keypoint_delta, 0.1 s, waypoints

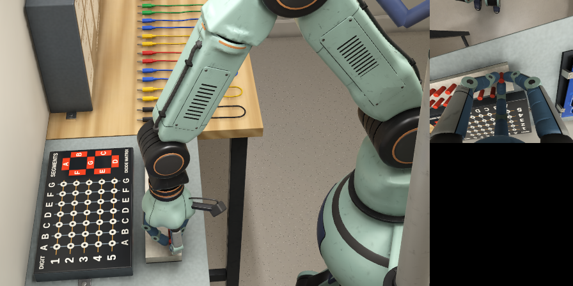R -75 990 705, 1 100 0, -65 1 -76, 9, tips 0 -12 147, 11 6 147, -11 6 147. Base. Camera 1036, 0 72 70, 100 -1 0

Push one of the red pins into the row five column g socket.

R500500500494500494506500506t500513493i484490489m516491489 B499500500
